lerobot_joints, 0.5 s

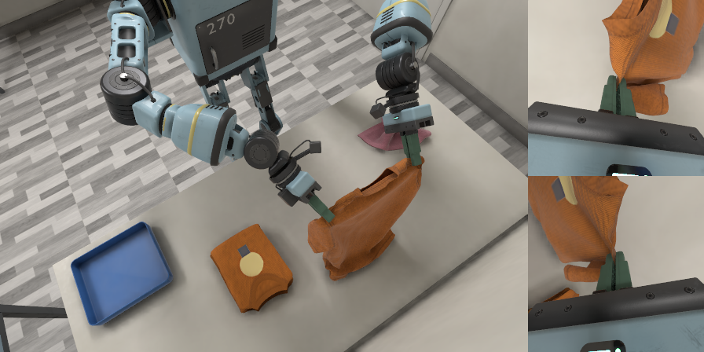R joints 107 27 -107 71 -122 30 -27, 735 -136 334, 81 28 -52, 55 -2 83, 2. L joints 112 22 -116 69 57 -27 -19, 738 115 336, 81 -27 -52, -54 0 -84, 3. Torso joints 505. Base. Camera 867 -329 999, -40 17 -90, 52 85 -7
{"right_j1.pos": 107.2, "right_j2.pos": 26.7, "right_j3.pos": -106.6, "right_j4.pos": 70.9, "right_j5.pos": -122.3, "right_j6.pos": 30.0, "right_j7.pos": -27.3, "right_grip.pos": 2, "left_j1.pos": 112.2, "left_j2.pos": 21.8, "left_j3.pos": -116.1, "left_j4.pos": 69.5, "left_j5.pos": 56.9, "left_j6.pos": -27.0, "left_j7.pos": -19.1, "left_grip.pos": 2, "t1.pos": 505.5, "forward.pos": 0.0, "left.pos": 0.0, "turn_left.pos": 0.0}

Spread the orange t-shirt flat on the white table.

{"right_j1.pos": 104.2, "right_j2.pos": 33.2, "right_j3.pos": -106.9, "right_j4.pos": 85.9, "right_j5.pos": -126.9, "right_j6.pos": 36.3, "right_j7.pos": -19.5, "right_grip.pos": 0, "left_j1.pos": 110.4, "left_j2.pos": 27.6, "left_j3.pos": -116.8, "left_j4.pos": 84.7, "left_j5.pos": 51.0, "left_j6.pos": -33.5, "left_j7.pos": -9.9, "left_grip.pos": 0, "t1.pos": 505.3, "forward.pos": 0.1, "left.pos": 0.0, "turn_left.pos": 0.0}
